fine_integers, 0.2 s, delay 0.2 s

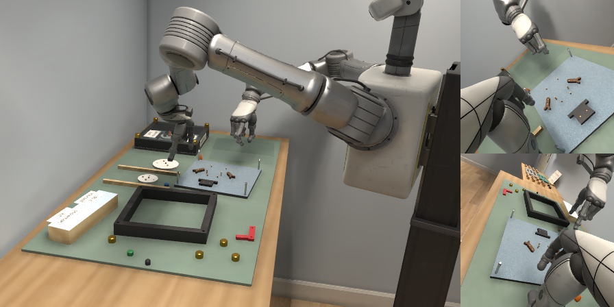R 534 -173 91, -12 4 -99, 11 99 3, 21, tips 15 25 122, 17 77 124, 7 47 80, -11 44 71. L 619 95 120, 0 0 -100, -11 99 0, 71, tips 9 8 134, 16 -111 135, 6 -47 80, -11 -43 71. Base. Camera -131 1250 635, 42 -84 -35, -88 -47 6
53392,-17278,9116,-1583,-30124,-548,2091,1542,2465,12217,1698,7672,12385,677,4681,8005,-1069,4378,7137,61866,9514,12007,-1658,31365,13,7114,899,826,13360,1587,-11109,13458,623,-4707,8029,-1114,-4327,7093,0,0,0

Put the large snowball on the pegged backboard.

53391,-17910,9246,1233,-30192,-383,2105,1588,2451,12223,1720,7655,12382,679,4673,7994,-1067,4377,7146,62777,8786,11743,-2346,31373,25,7093,886,914,13323,1593,-11042,13448,621,-4709,8040,-1116,-4337,7051,-7,6,-4
